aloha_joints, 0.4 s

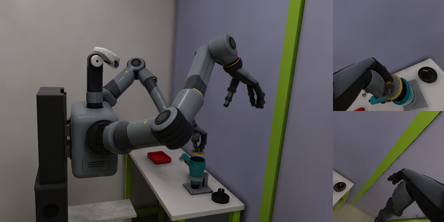R joints 90 85 -42 106 92 -98 44, 540 -276 524, 0 0 -100, 100 0 0, 96, tips 17 -13 122, 29 106 123, 6 107 125, -18 107 121. L joints 127 56 -124 126 70 -60 115, 558 84 221, 1 0 -100, -95 -30 -1, 5, tips 17 -36 123, 24 -58 125, 6 -58 124, -13 -42 57. Torso joints 614. Base. Camera -50 -1192 717, 31 92 -22, 95 -31 6
[2.225, 0.984, -2.166, 2.198, 1.225, -1.039, 2.012, 0.05, 0.017, -0.036, 0.123, 0.024, -0.058, 0.125, 0.006, -0.058, 0.124, -0.013, -0.042, 0.057, 1.576, 1.486, -0.734, 1.844, 1.603, -1.706, 0.760, 1.00, 0.017, -0.013, 0.122, 0.029, 0.106, 0.123, 0.006, 0.107, 0.125, -0.018, 0.107, 0.121, 0.614, 0.000, 0.000, 0.000]

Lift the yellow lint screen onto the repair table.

[2.266, 0.928, -2.111, 2.253, 1.262, -1.061, 2.057, 0.00, 0.018, -0.047, 0.120, 0.025, -0.052, 0.123, 0.006, -0.053, 0.122, -0.013, -0.041, 0.057, 1.576, 1.485, -0.735, 1.842, 1.602, -1.705, 0.759, 1.00, 0.017, -0.013, 0.122, 0.029, 0.106, 0.124, 0.006, 0.107, 0.125, -0.018, 0.107, 0.121, 0.614, 0.000, 0.000, 0.000]
